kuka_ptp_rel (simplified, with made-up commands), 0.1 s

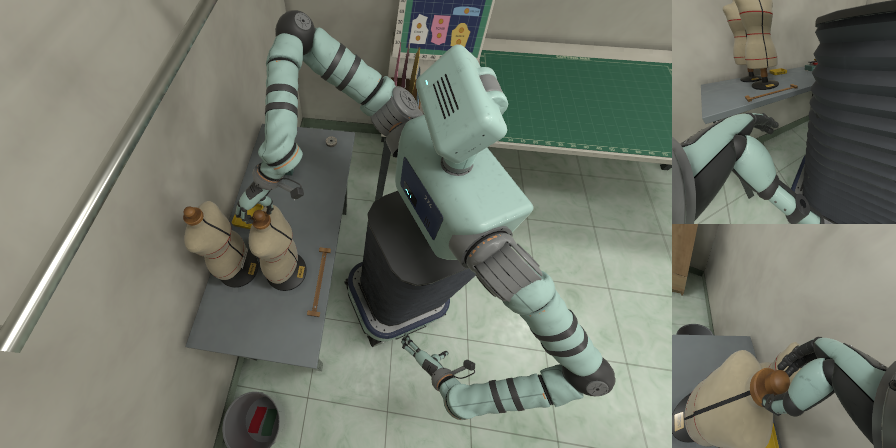R joints 129 65 -107 119 -119 70 -118, 476 -122 430, 0 -1 -100, 100 8 0, 37, tips 13 14 104, 17 64 105, 3 64 105. L joints -31 57 -7 109 129 -71 -30, 143 296 74, -46 -49 -75, -73 68 0, 81, tips 12 24 95, 18 -102 96, 3 -102 98. Torso joints 273. Base. Camera 424 321 1134, -15 -44 -89, -93 37 -2

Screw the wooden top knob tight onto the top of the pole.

R: PTP_REL {A1 -1.74, A2 1.61, A3 1.14, A4 -0.95, A5 4.99, A6 -4.42, A7 -9.87}
R: GRIP(37.1)
